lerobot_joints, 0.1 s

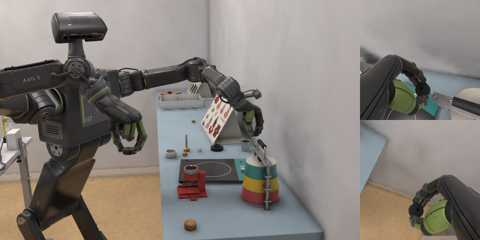R joints 137 66 -120 105 99 -63 17, 488 -301 350, 1 0 -100, 94 35 1, 21, tips 16 28 124, 25 63 126, 7 64 126, -11 43 56, -22 42 51. L joints 102 39 -105 83 -119 100 -59, 586 330 233, 12 6 -99, -20 -98 -8, 21, tips 14 -30 124, 23 -66 125, 6 -66 125, -10 -43 56, -22 -42 51. Torso joints 459. Base. Camera 1086 -1016 664, -51 82 -26, 85 52 -3
{"right_j1.pos": 136.5, "right_j2.pos": 66.5, "right_j3.pos": -119.6, "right_j4.pos": 105.4, "right_j5.pos": 99.3, "right_j6.pos": -62.6, "right_j7.pos": 16.9, "right_grip.pos": 22, "right_thumb_x.pos": 16.0, "right_thumb_y.pos": 27.6, "right_thumb_z.pos": 124.2, "right_index_x.pos": 24.6, "right_index_y.pos": 63.4, "right_index_z.pos": 125.9, "right_middle_x.pos": 6.6, "right_middle_y.pos": 64.5, "right_middle_z.pos": 125.7, "right_ring_x.pos": -10.5, "right_ring_y.pos": 42.6, "right_ring_z.pos": 55.9, "right_little_x.pos": -22.0, "right_little_y.pos": 41.5, "right_little_z.pos": 50.9, "left_j1.pos": 101.9, "left_j2.pos": 38.7, "left_j3.pos": -105.2, "left_j4.pos": 82.9, "left_j5.pos": -118.5, "left_j6.pos": 100.3, "left_j7.pos": -58.6, "left_grip.pos": 22, "left_thumb_x.pos": 13.6, "left_thumb_y.pos": -29.9, "left_thumb_z.pos": 123.7, "left_index_x.pos": 23.2, "left_index_y.pos": -65.7, "left_index_z.pos": 124.9, "left_middle_x.pos": 6.4, "left_middle_y.pos": -65.9, "left_middle_z.pos": 125.0, "left_ring_x.pos": -10.2, "left_ring_y.pos": -42.8, "left_ring_z.pos": 56.2, "left_little_x.pos": -21.9, "left_little_y.pos": -42.0, "left_little_z.pos": 51.3, "t1.pos": 459.1, "forward.pos": 0.0, "left.pos": 0.0, "turn_left.pos": 0.0}

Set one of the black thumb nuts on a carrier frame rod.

{"right_j1.pos": 136.5, "right_j2.pos": 66.5, "right_j3.pos": -119.6, "right_j4.pos": 105.4, "right_j5.pos": 99.3, "right_j6.pos": -62.6, "right_j7.pos": 16.9, "right_grip.pos": 7, "right_thumb_x.pos": 18.3, "right_thumb_y.pos": 46.5, "right_thumb_z.pos": 118.2, "right_index_x.pos": 22.5, "right_index_y.pos": 52.7, "right_index_z.pos": 122.6, "right_middle_x.pos": 5.9, "right_middle_y.pos": 55.7, "right_middle_z.pos": 123.0, "right_ring_x.pos": -9.9, "right_ring_y.pos": 42.1, "right_ring_z.pos": 56.3, "right_little_x.pos": -21.6, "right_little_y.pos": 41.5, "right_little_z.pos": 50.9, "left_j1.pos": 100.3, "left_j2.pos": 37.1, "left_j3.pos": -105.4, "left_j4.pos": 81.3, "left_j5.pos": -119.0, "left_j6.pos": 99.3, "left_j7.pos": -57.6, "left_grip.pos": 6, "left_thumb_x.pos": 17.6, "left_thumb_y.pos": -60.0, "left_thumb_z.pos": 111.5, "left_index_x.pos": 20.9, "left_index_y.pos": -49.7, "left_index_z.pos": 119.8, "left_middle_x.pos": 5.9, "left_middle_y.pos": -51.0, "left_middle_z.pos": 118.7, "left_ring_x.pos": -10.4, "left_ring_y.pos": -43.1, "left_ring_z.pos": 56.1, "left_little_x.pos": -21.3, "left_little_y.pos": -41.1, "left_little_z.pos": 51.8, "t1.pos": 459.0, "forward.pos": 0.0, "left.pos": 0.0, "turn_left.pos": 0.0}
